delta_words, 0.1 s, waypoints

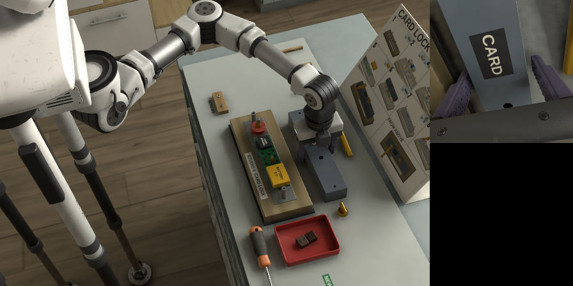R 154 1126 879, 0 100 1, 97 0 23, 72. Base. Camera 2013, -7 77 64, 100 10 0

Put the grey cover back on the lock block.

R right 0 tipaway 0 close 26 B500500500
